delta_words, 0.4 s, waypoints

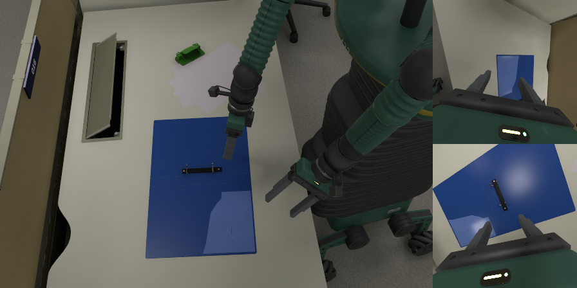R -16 1197 899, -20 97 -13, 14 16 98, 72. L 119 1167 680, -62 77 -15, -78 -58 24, 73. Camera 1311, -4 80 60, 100 5 0

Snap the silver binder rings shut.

R left 3 down 3 away 4 tipleft 1 close 5 L left 2 down 3 away 5 cw 1 tipleft 1 close 7
